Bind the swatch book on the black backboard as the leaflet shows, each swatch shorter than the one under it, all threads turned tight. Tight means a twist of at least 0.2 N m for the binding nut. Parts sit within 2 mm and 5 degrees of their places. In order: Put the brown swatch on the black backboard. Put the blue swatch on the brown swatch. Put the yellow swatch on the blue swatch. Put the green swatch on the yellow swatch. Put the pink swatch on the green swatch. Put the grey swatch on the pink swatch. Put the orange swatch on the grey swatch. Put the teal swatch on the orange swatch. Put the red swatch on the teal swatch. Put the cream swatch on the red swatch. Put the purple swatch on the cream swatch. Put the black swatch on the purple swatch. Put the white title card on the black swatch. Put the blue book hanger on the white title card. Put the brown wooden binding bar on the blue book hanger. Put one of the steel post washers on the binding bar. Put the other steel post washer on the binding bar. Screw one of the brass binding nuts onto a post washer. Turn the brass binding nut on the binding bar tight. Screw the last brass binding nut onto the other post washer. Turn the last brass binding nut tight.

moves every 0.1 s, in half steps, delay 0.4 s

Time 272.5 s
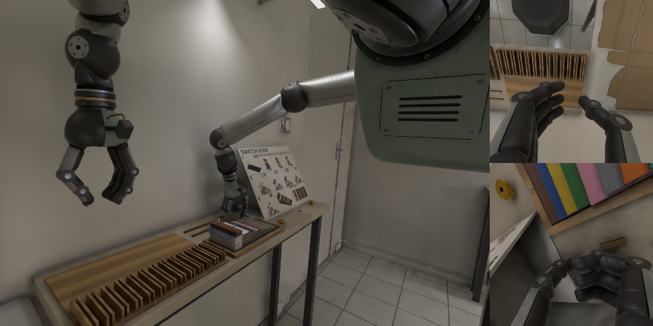C508 R498577477529594518420534451000t500500645i523511608m500511608r477511608e538468450 L435527353501600500438501422021t500520644i523481647m500481647r477482646e451432285

R496498493
hold
hold
hold
hold
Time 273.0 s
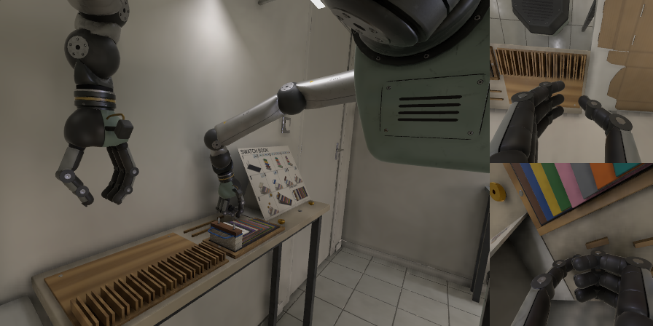C508 R494577475529594518420534451000t500500645i523511608m500511608r477511608e535471446 L435527353501600500438501422021t500520644i523481647m500481647r477482646e451432285

hold
R507498500
hold
R504498499
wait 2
R504492499
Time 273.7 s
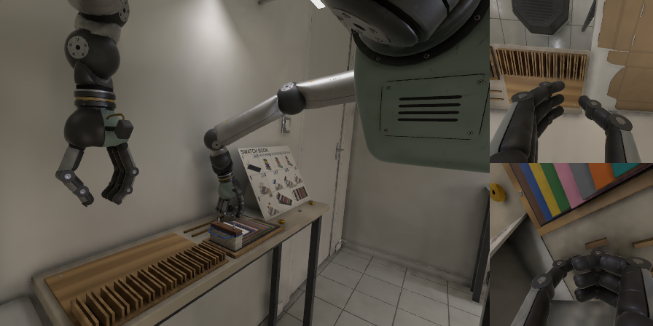C508 R494577475529594518420534451000t500500645i523511608m500511608r477511608e535471446 L435527353501600500438501422021t500520644i523481647m500481647r477482646e451432285

R506484501498500501500
R506476501496502505500
R506470501492502510500
R503468498488500518500
R501472497485502524500
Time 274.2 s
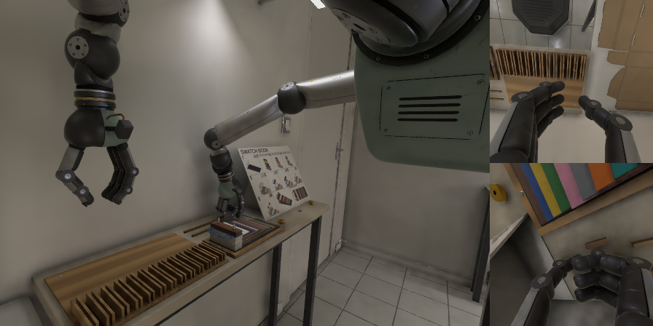C508 R494576475529594518420534451000t500500645i523511608m500511608r477511608e535470446 L435527353501600500438501422021t500520644i523481647m500481647r477482646e451432285

R499480498485502527500
R498488497485502527500
R499494496486502522500
R501496497488502515500
hold
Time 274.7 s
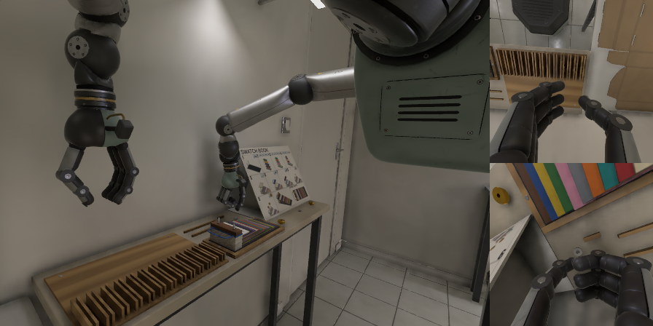C508 R493569474514599509415517450000t500500645i523511608m500511608r477511608e545461459 L435527353501600500438501422021t500520644i523481647m500481647r477482646e451432285

hold
hold
hold
Rt500496502i500502505m500501504r500502505
Rt500478507i500517524m500509521r500517524
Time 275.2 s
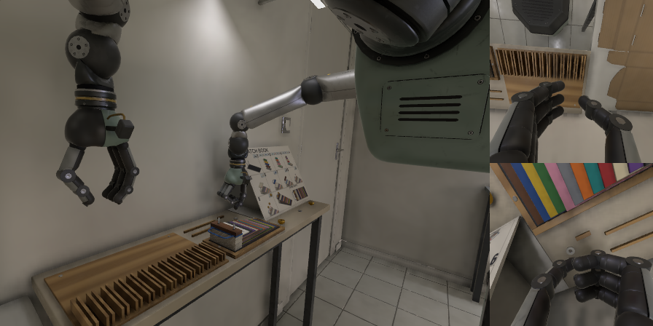C508 R493568473500600500413500450000t500500645i523511608m500511608r477511608e557459469 L435527353501600500438501422021t500520644i523481647m500481647r477482646e451432285

R503498501t500459508i500550536m500533537r500552535
Rt500440502i500581519m500550534r500577522
Rt500447497m500553518r500574499
Rt500461494i500543489
Rt500477493i500517491r500519488
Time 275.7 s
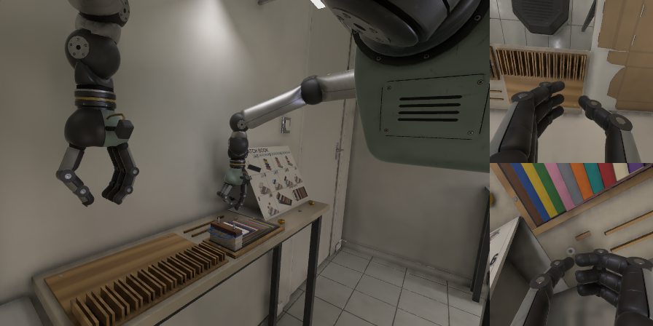C508 R493568473501600500413500450007t500491649i523518623m500515621r477518623e557459469 L435527353501600500438501422021t500520644i523481647m500481647r477482646e451432285

Rt500486495i500508494m500505499r500507494
Rt500492496i500505495
Rt500498498m500497500
Rt500504499m500493500
Rt500508499m500490499
